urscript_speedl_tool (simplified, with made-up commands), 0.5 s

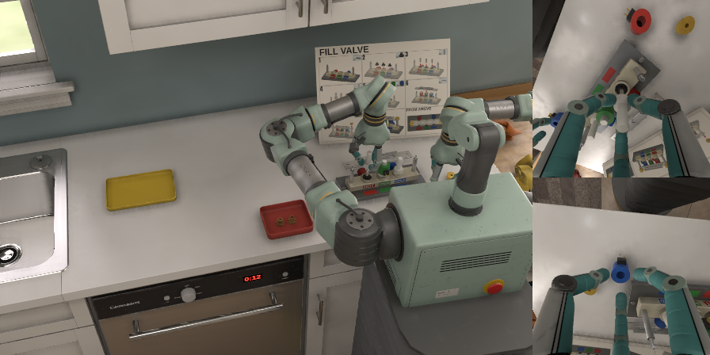R 476 1256 1306, 0 100 0, -98 0 20, 40, tips 0 -28 146, 24 14 147, -24 14 146. L 268 1210 1333, 0 100 -1, -99 0 16, 20, tips 0 18 146, 15 -8 146, -16 -9 146. Base. Camera 1312, -1 69 73, 100 2 0

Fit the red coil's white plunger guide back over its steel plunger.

right: speedl(in_tool([-0.001, -0.001, 0.032, 0.00, 0.00, 0.00]), a=5)
right: rq_move(184)
right: set_thumb([0.000, 0.000, 0.000])
right: set_index([0.000, 0.000, 0.000])
right: set_middle([0.000, 0.000, 0.000])
left: speedl(in_tool([0.004, 0.001, 0.020, 0.00, 0.00, 0.00]), a=5)
left: rq_move(248)
left: set_thumb([0.000, 0.000, 0.000])
left: set_index([0.000, 0.000, 0.000])
left: set_middle([0.000, 0.000, 0.000])
set_base([0.000, 0.000, 0.000])
